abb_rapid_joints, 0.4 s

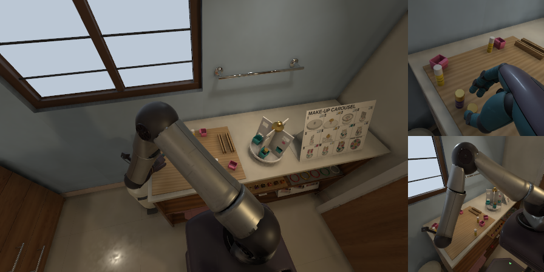R joints -39 60 17 99 86 -61 11, 492 308 88, 46 22 -86, 56 -82 8, 31, tips 15 24 124, 24 69 125, 6 71 125, -10 40 66, -21 39 59. Torso joints 794. Base. Head -11 52. Camera 16 141 852, 60 -12 -79, -20 -98 0
MoveAbsJ [-39.2,60.0,17.1,98.9,86.4,-60.8,11.1], vmax, fine, tool0;
g_MoveTo 31.0;
Set_thumb [15.1,24.0,124.0];
Set_index [23.8,69.3,125.4];
Set_middle [6.0,70.8,125.1];
Set_ring [-9.6,40.5,66.1];
Set_little [-21.1,39.4,59.2];
Set_torso [793.7];
Set_base [0.0,0.0,0.0];
Set_head [-11.4,52.0];

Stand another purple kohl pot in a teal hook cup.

MoveAbsJ [-40.1,64.5,15.9,96.9,84.1,-60.7,14.2], vmax, fine, tool0;
g_MoveTo 9.3;
Set_thumb [15.2,35.4,123.8];
Set_index [23.5,58.2,125.1];
Set_middle [6.3,58.8,124.9];
Set_ring [-9.6,40.4,66.2];
Set_little [-21.2,39.2,59.5];
Set_base [0.1,0.0,0.0];
Set_head [-11.2,52.0];
